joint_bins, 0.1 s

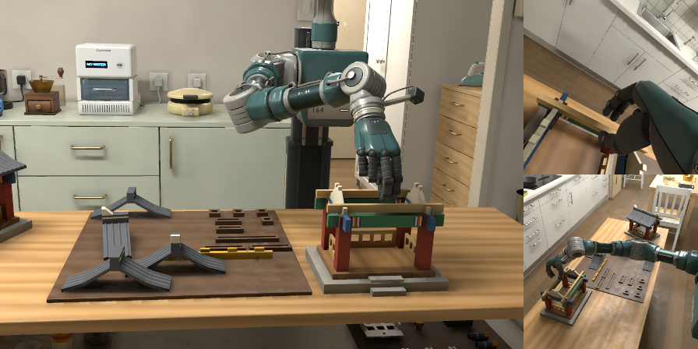R joints 79 17 -64 67 44 -76 48, 739 -21 183, 6 7 -100, 100 -5 6, 23, tips 15 28 125, 24 66 125, 6 65 125, -10 41 65, -22 40 58. Torso joints 642. Base. Camera 1744 -375 480, -96 12 -25, 11 99 3

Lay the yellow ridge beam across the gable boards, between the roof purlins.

131 133 130 132 133 120 122 61 128 128 128 128 128 128 128 128 128 128 127 129 129 128 128 128 128 128 128
